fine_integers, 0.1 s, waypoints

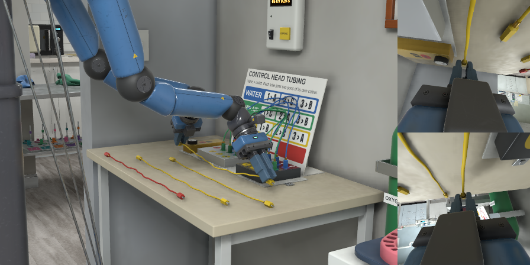R 515 -331 54, 11 -65 -75, 99 16 0, 14. L 520 189 55, 8 65 -75, -99 12 -1, 14. Base. Camera -380 -1514 466, 49 85 -20, 87 -50 1
51453,-33059,5432,16330,19270,-6114,1386,52013,18854,5500,-16810,18924,6204,1386,0,0,0

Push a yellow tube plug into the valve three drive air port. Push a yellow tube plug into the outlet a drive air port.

51424,-33163,8183,17588,20078,-5094,0,52108,18775,8293,-18043,19703,5214,0,-14,-39,-2
